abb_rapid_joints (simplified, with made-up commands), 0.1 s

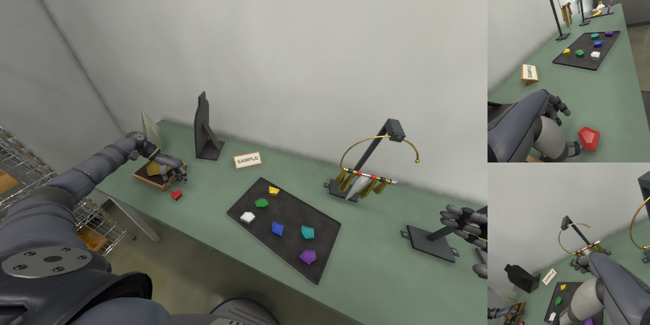R joints -33 45 65 142 -72 64 -115, 334 -279 355, 20 94 -28, 95 -26 -16, 96, tips 15 -12 123, 21 106 124, 4 106 125, -13 107 122, -28 104 102. L joints 34 64 -34 68 111 -86 -62, 456 437 68, -30 -18 -94, -52 86 0, 31, tips 15 -15 125, 15 -78 126, 6 -44 74, -10 -41 66, -21 -39 59. Torso joints 834. Base. Camera 128 26 619, 68 22 -70, 31 -95 0
T_ROB_R: MoveAbsJ [-33.2,44.6,64.7,142.3,-71.8,64.5,-114.5], v10, fine, tool0;
T_ROB_R: g_MoveTo 96.0;
T_ROB_R: Set_thumb [14.9,-12.1,123.0];
T_ROB_R: Set_index [21.1,105.7,124.2];
T_ROB_R: Set_middle [3.9,106.3,125.3];
T_ROB_R: Set_ring [-12.5,106.7,121.6];
T_ROB_R: Set_little [-28.1,104.4,102.2];
T_ROB_L: MoveAbsJ [33.6,64.2,-34.4,68.1,111.3,-85.6,-62.1], v10, fine, tool0;
T_ROB_L: g_MoveTo 31.0;
T_ROB_L: Set_thumb [15.1,-15.0,124.6];
T_ROB_L: Set_index [14.9,-78.5,125.9];
T_ROB_L: Set_middle [6.2,-43.7,74.3];
T_ROB_L: Set_ring [-10.3,-40.6,65.8];
T_ROB_L: Set_little [-21.1,-39.4,59.4];
Set_torso [833.8];
Set_base [0.0,0.0,0.0];

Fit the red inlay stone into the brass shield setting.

T_ROB_R: MoveAbsJ [-33.2,44.5,64.7,142.2,-71.8,64.5,-114.6], v10, fine, tool0;
T_ROB_R: Set_thumb [14.9,-12.0,123.1];
T_ROB_L: MoveAbsJ [38.5,60.6,-36.9,64.6,106.8,-95.1,-74.3], v200, fine, tool0;
T_ROB_L: g_MoveTo 30.7;
T_ROB_L: Set_thumb [15.2,-15.0,124.6];
T_ROB_L: Set_middle [6.1,-43.7,74.3];
T_ROB_L: Set_ring [-10.4,-40.5,65.9];
T_ROB_L: Set_little [-20.7,-39.4,59.4];
